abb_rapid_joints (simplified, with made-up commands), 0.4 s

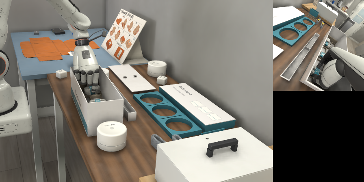R joints -30 14 120 -46 71 121, 482 138 57, 8 19 -98, -6 -98 -20, 13, tips 21 43 176, 22 90 177, 9 64 89, -14 61 80, -31 59 72. Torso joints 472. Base. Camera 119 -1203 655, 37 84 -41, 92 -38 5
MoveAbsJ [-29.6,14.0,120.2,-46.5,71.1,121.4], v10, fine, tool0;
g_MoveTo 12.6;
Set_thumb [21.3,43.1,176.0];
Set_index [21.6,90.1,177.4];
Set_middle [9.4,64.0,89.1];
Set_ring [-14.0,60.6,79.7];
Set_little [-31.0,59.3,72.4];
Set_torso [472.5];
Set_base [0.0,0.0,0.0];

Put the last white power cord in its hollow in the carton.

MoveAbsJ [-28.9,17.1,117.4,-45.6,73.3,117.5], v40, fine, tool0;
g_MoveTo 0.0;
Set_thumb [21.3,51.2,174.0];
Set_index [22.6,82.1,175.3];
Set_middle [9.3,63.4,89.5];
Set_ring [-14.2,61.0,79.3];
Set_little [-30.0,58.4,72.9];
Set_base [-0.1,0.0,0.0];
